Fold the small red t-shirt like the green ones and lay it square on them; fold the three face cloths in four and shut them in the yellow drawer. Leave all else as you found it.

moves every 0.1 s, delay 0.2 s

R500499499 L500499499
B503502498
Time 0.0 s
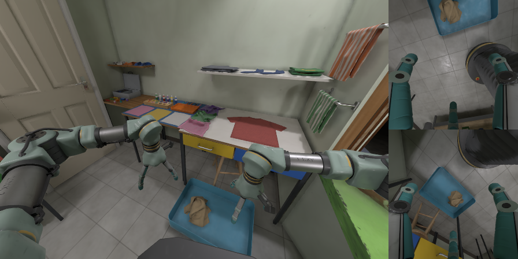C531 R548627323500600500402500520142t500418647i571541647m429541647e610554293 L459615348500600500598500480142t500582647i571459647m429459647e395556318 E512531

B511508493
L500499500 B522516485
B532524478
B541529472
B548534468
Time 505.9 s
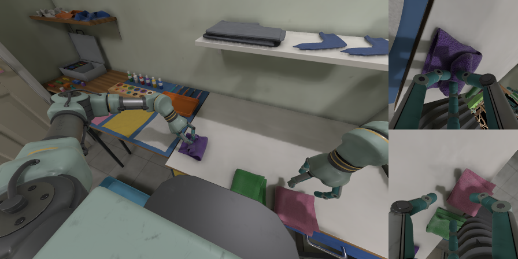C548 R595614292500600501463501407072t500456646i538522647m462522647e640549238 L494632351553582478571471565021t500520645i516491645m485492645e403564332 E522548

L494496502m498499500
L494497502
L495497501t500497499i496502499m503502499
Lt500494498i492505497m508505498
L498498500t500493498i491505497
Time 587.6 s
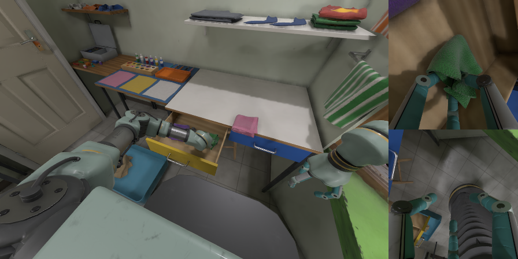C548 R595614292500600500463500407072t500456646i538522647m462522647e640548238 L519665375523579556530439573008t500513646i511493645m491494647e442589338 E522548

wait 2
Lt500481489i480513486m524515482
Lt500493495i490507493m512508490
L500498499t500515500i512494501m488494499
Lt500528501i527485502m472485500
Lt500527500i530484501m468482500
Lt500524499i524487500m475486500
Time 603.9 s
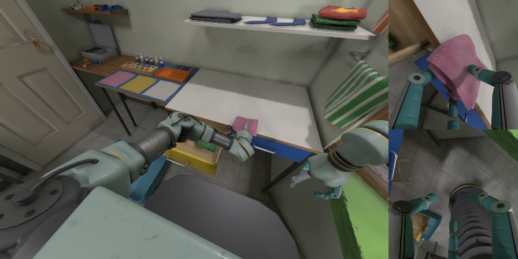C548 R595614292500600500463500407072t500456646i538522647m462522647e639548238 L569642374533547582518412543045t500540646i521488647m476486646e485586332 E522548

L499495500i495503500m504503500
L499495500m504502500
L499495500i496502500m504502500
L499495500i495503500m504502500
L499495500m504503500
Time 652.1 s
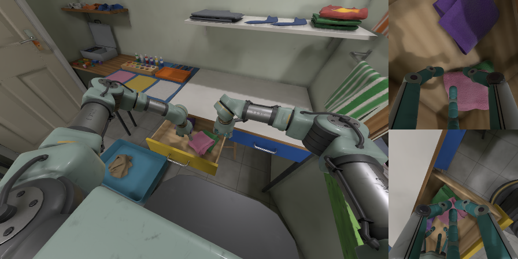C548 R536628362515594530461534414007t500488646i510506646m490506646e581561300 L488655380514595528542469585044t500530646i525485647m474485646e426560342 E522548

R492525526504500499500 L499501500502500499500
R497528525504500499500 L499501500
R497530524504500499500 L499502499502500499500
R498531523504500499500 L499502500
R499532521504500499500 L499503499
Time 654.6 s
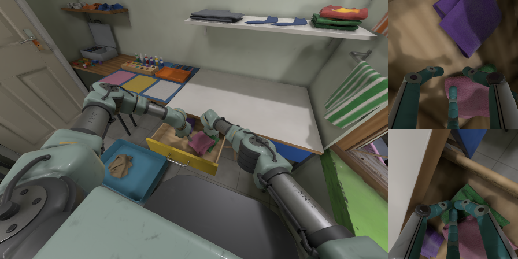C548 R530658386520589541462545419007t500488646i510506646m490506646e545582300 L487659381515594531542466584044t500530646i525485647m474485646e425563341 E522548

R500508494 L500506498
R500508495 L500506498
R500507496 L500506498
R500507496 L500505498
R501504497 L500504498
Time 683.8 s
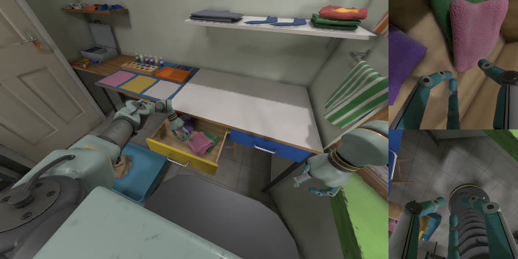C548 R595614292500600500462500407037t500474647i524513647m477514647e639541239 L483666381542585467567447448039t500561647i509495647m491495647e442580341 E522548

L505501500500504500500
L505500499e535519492
Le522511495
hold
hold
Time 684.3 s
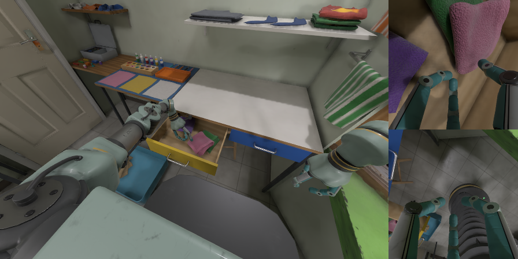C548 R595614292500600500462500407037t500474647i524513647m477514647e639541239 L485667382540585465564447445039t500561647i509495647m491495647e453586339 E522548

hold
hold
hold
hold
L499498496500498500500e491495502
L500497496500496500500e480490504
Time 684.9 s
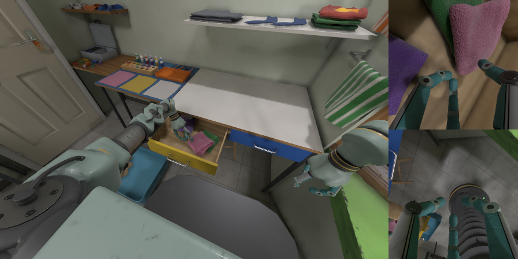C548 R595614292500600500462500407037t500474647i524513647m477514647e639541239 L485667382540585465564447445039t500561647i509495647m491495647e455587339 E522548

L500497497500493499500e474487504
L501496497500491499500
L501497497500491499500
L501497498500492499500
L500498498500494499500
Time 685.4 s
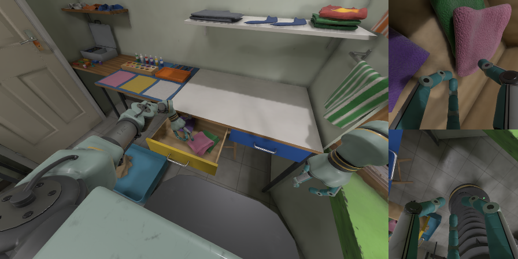C548 R595614292500600500462500407037t500474647i524513647m477514647e639541239 L485667382544584469569446451039t500561647i509495647m491495647e446583340 E522548

L500497498500496499500
hold
L500498498500499500500
hold
hold
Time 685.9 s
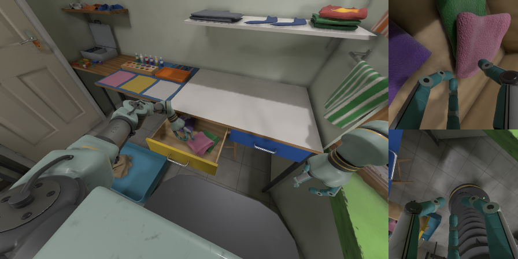C548 R595614292500600500462500407037t500474647i524513647m477514647e639541239 L486667382547584472571446456039t500561647i509495647m491495647e440580341 E522548

hold
L501499497
L502500497
L504501496
L505502496
L506501495
L506500494
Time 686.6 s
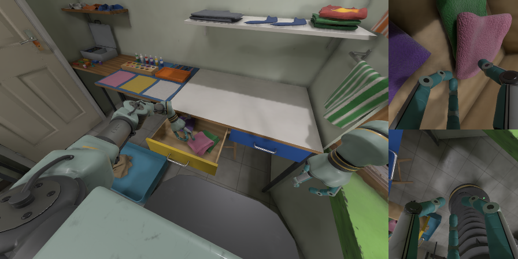C548 R595614292500600500462500407037t500474647i524513647m477514647e639541239 L486667382547584472572446457039t500561647i509495647m491495647e441580341 E522548

L506498494
L505498494
L506498494
L506498493
L505498494
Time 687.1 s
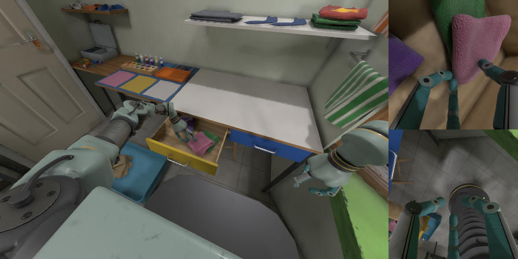C548 R595614292500600500462500407037t500474647i524513647m477514647e639541239 L489668380547584472572446457039t500561647i509495647m491495647e440580341 E522548

L504498495
L503498496
hold
L501498497
hold
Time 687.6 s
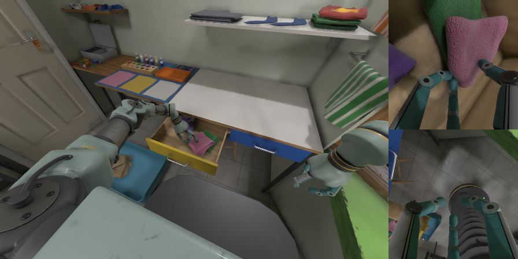C548 R595614292500600500462500407037t500474647i524513647m477514647e639541239 L492668378547584472572446457039t500561647i509495647m491495647e439579341 E522548

hold
hold
Lt500491500i495503500m505503500
hold
Lm505503500
Lt500495500i494503499m506503499
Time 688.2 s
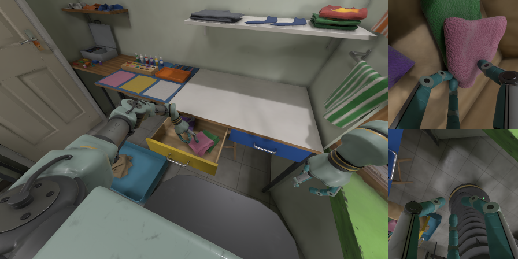C548 R595614292500600500462500407037t500474647i524513647m477514647e639541239 L492668378547584472572446457034t500557647i508496647m493496647e439579341 E522548

Lt500495500i493503499m506503499
hold
Lt500495500
Lt500495500
hold
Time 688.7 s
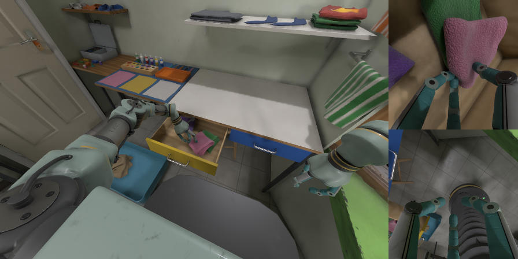C548 R595614292500600500462500407037t500474647i524513647m477514647e639541239 L492668378547584472572446457024t500548647i506498649m494499649e439579341 E522548

Lt500495499
Lt500495499
hold
Lt500495500
hold
Lt500496500
Lt500495500
hold
Lt500495500
Lt500495500
Lt500495500
Lt500494500
Lt500494499
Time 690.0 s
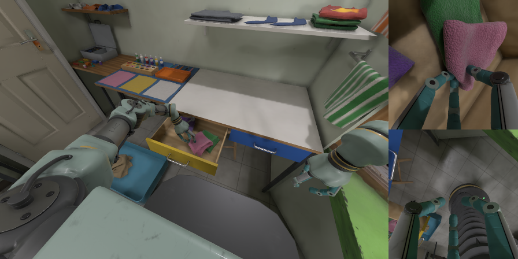C548 R595614292500600500462500407037t500474647i524513647m477514647e639541239 L492668378547584472572446457016t500536647i506498649m494499649e439579341 E522548

Lt500493499
Lt500493499
hold
Lt500498500i494503497m507502497
Lt500491497i485508490m516507490
Lt500483493i476513482m524512482
Lt500478491i470515476m530515476
hold
Li471513478
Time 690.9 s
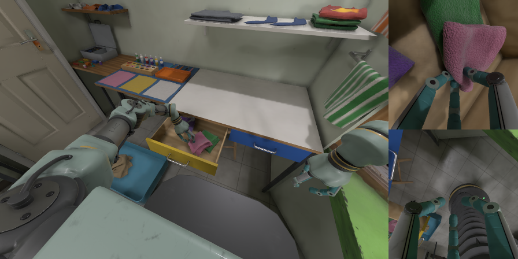C548 R595614292500600500462500407037t500474647i524513647m477514647e639541239 L492668378547584472572446457010t500528646i505501648m495502648e439579341 E522548

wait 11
L499498498
L499497498
hold
hold
L499498498
L499497498
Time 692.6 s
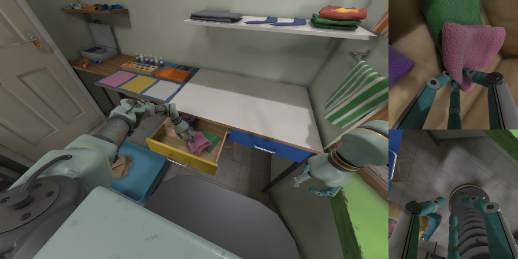C548 R595614292500600500462500407037t500474647i524513647m477514647e639541239 L492668378547584472572446457009t500527646i504501648m495502648e439579341 E522548

hold
L499497498
hold
L499497499
L499497499
hold
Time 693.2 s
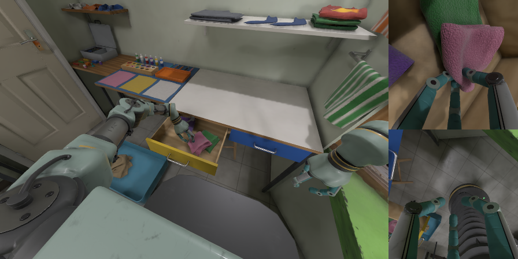C548 R595614292500600500462500407037t500474647i524513647m477514647e639541239 L492667377547584472572446457009t500527646i504501648m495502648e438578341 E522548

L499497498
hold
L499497498
hold
hold
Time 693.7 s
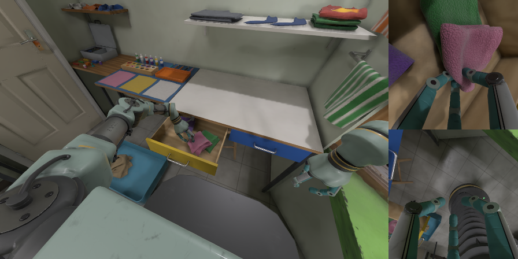C548 R595614292500600500462500407037t500474647i524513647m477514647e639541239 L492667377547584472572446457009t500527646i504501648m495502648e437578341 E522548

hold
L499498499
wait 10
L500495499
L501492498499500499500
L501487498499499498500
L502483498499498498500
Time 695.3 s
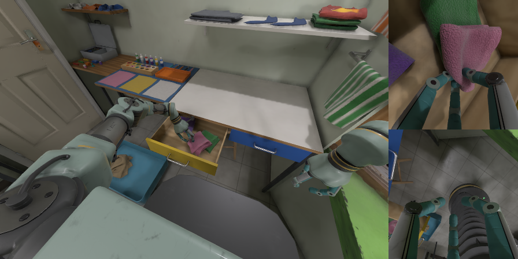C548 R595614292500600500462500407037t500474647i524513647m477514647e639541239 L491666377547584472572446457009t500527646i504501648m495502648e437577341 E522548

L502481499499498497500
L502481498499498497500
L501482498498498497500
L502481499498498498500
L502481500498498498500
